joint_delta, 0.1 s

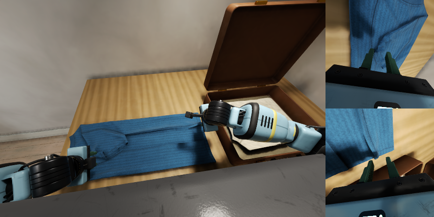R joints 65 50 -66 121 32 -88 155, 466 -251 833, 43 -13 -89, 90 1 44, 33. L joints 61 63 -75 143 26 -84 -11, 347 244 838, 44 1 -90, 90 0 44, 32. Torso joints 448. Base. Head -8 52. Camera 163 -10 1355, 61 -9 -79, -14 -99 0

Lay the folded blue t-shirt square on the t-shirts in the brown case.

R542488527495614430471500 L567478535489663450474503 B500500500
